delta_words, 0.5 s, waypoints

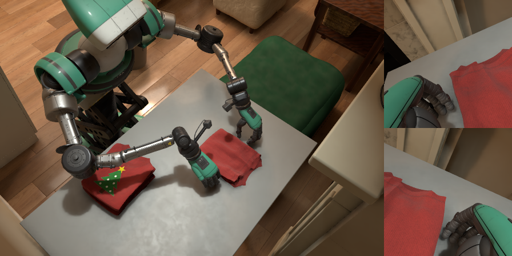R 127 1148 579, 16 97 17, 68 2 -73, 28, tips 15 25 124, 21 68 125, 4 68 125, -13 69 122, -28 71 109. L 268 1148 737, -13 97 -19, -84 -1 54, 28, tips 15 -25 124, 21 -68 126, 4 -69 125, -13 -69 122, -28 -71 109. Base. Camera 1952, 4 83 56, 100 -5 0

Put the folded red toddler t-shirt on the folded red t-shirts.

R right 15 away 17 open 1t500500500i500500500m500499500r500500500l500500500 L left 9 near 12 close 1t500500500i500500499m500500500r500500500l500500500
